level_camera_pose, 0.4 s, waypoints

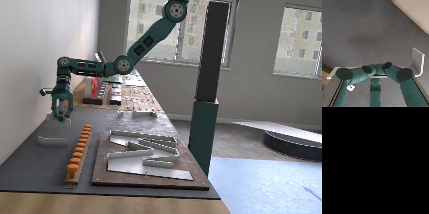R -410 359 1363, -1 100 0, -23 0 97, 0, tips 0 -6 151, 5 3 151, -9 5 152. Base. Camera 422, 2 19 98, 99 -11 0
R397590591499600500477500597000t500500500i500500500m500500500 B500500500

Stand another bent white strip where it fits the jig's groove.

R397584591500600500477500597051t500531474i462478458m541476457
